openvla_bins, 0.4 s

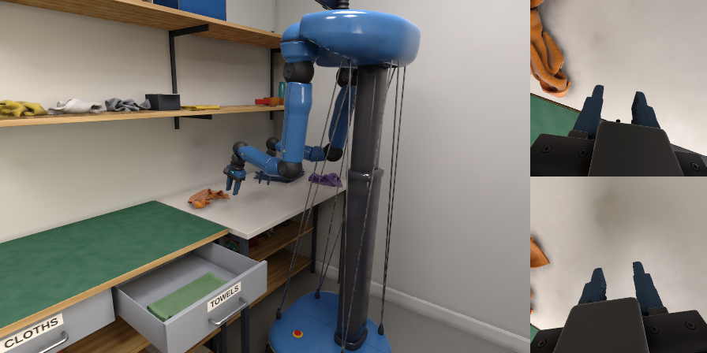R -6 29 1782, -21 91 36, 98 19 11, 38. L -164 68 1585, -22 88 41, 74 43 -52, 39. Base. Camera 1383, 1 -97 -25

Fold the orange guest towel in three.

106 130 131 138 73 117 102 109 126 132 135 125 135 106 128 128 128
